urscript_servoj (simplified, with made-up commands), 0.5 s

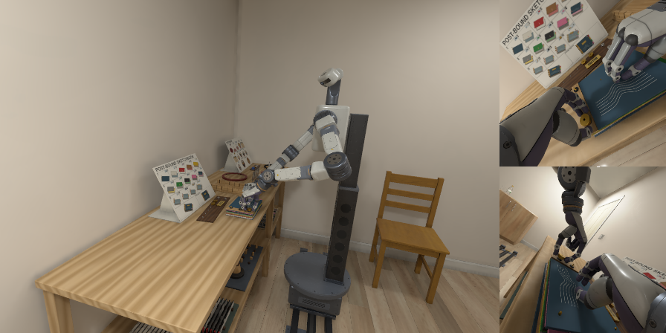R joints 40 -9 -89 49 1 17 40, 431 312 50, 13 66 -74, 14 73 67, 9, tips 15 38 122, 24 61 125, 7 61 125, -10 40 66, -21 39 59. L joints -32 58 4 110 36 -38 26, 389 432 57, 0 0 -100, -100 -1 0, 26, tips 15 -26 124, 23 -67 125, 6 -67 125, -10 -40 66, -21 -39 59. Torso joints 799. Base. Camera 41 1583 590, 29 -92 -25, -95 -31 5
right: servoj([0.7011, -0.1502, -1.5571, 0.8609, 0.0197, 0.2896, 0.7001])
right: rq_move(232)
right: set_thumb([0.015, 0.038, 0.122])
right: set_index([0.024, 0.061, 0.125])
right: set_middle([0.007, 0.061, 0.125])
right: set_ring([-0.010, 0.040, 0.066])
right: set_little([-0.021, 0.039, 0.059])
left: servoj([-0.5633, 1.0043, 0.0745, 1.9275, 0.6282, -0.6702, 0.4473])
left: rq_move(186)
left: set_thumb([0.015, -0.026, 0.124])
left: set_index([0.023, -0.067, 0.125])
left: set_middle([0.006, -0.067, 0.125])
left: set_ring([-0.010, -0.040, 0.066])
left: set_little([-0.021, -0.039, 0.059])
set_torso([0.799])
set_base([0.000, 0.000, 0.0000])

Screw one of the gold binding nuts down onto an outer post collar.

right: servoj([0.6913, -0.1666, -1.5610, 0.8085, 0.0154, 0.3060, 0.6939])
right: rq_move(138)
right: set_thumb([0.015, 0.002, 0.125])
right: set_index([0.024, 0.062, 0.125])
right: set_little([-0.021, 0.040, 0.059])
left: servoj([-0.2553, 0.4114, 0.1127, 1.9841, -0.1554, -1.4558, 1.1263])
left: set_middle([0.007, -0.067, 0.125])
left: set_ring([-0.010, -0.040, 0.065])
set_torso([0.798])
